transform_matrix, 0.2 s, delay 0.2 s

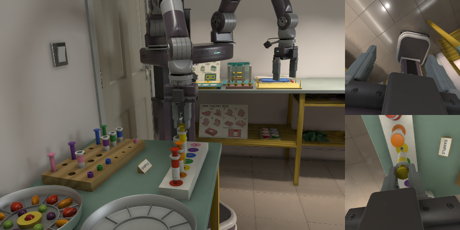R 533 -387 181, -1 -1 -100, -73 -68 1, 23. L 436 204 251, 0 0 -100, 0 -100 0, 94. Base. Camera 1252 -848 450, -83 49 -27, 52 85 -5
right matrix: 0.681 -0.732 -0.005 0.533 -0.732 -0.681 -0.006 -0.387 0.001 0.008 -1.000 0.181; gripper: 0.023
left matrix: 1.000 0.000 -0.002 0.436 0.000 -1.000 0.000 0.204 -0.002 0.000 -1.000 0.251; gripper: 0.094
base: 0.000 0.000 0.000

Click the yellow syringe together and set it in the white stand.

right matrix: 0.681 -0.732 -0.006 0.534 -0.732 -0.681 -0.006 -0.387 0.000 0.009 -1.000 0.156; gripper: 0.016
